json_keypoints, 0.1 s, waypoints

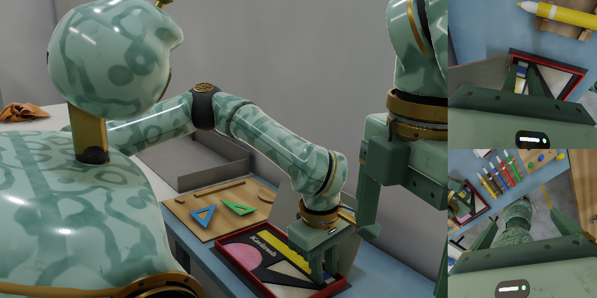R 347 -266 1133, 0 0 -100, -30 -95 0, 110. L 489 -54 899, 19 0 -98, -98 1 -19, 22. Base. Camera 17 -452 1369, 51 78 -37, 84 -55 0
{"right": {"points": [347.0, -265.6, 1252.9, 366.4, -203.5, 1132.9, 327.9, -327.6, 1132.8]}, "left": {"points": [466.1, -54.4, 1016.3, 468.3, -54.0, 894.5, 509.9, -54.5, 902.6]}, "base": [0.0, 0.0, 0.000]}

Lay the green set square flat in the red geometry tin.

{"right": {"points": [346.9, -266.5, 1252.1, 365.2, -203.7, 1132.3, 327.7, -328.1, 1131.9]}, "left": {"points": [465.7, -55.4, 1020.5, 468.2, -54.0, 898.7, 509.7, -54.2, 906.9]}, "base": [-0.1, 0.1, 0.000]}
